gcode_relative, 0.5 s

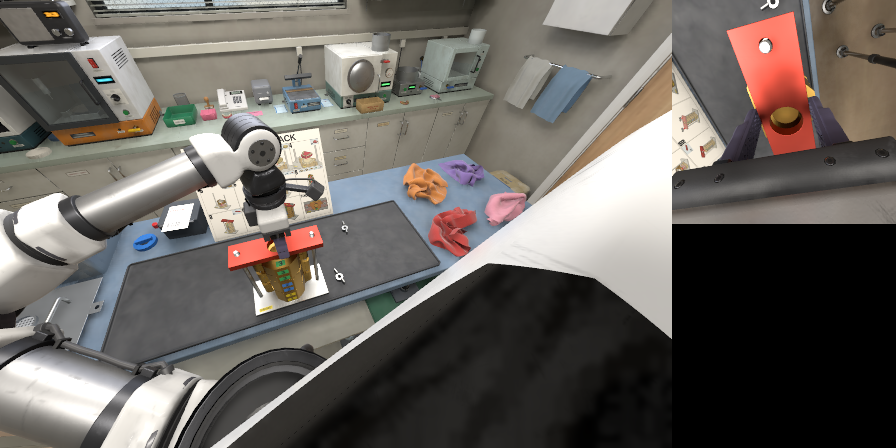R 542 -108 227, -2 1 -100, -96 26 2, 56. Base. Camera 235 -44 611, 55 -37 -75, -56 -83 0

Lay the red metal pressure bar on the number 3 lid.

G91 G1 X-0.4 Y0.1 Z-10.6 A0.0 B0.0 C0.0 S43.9
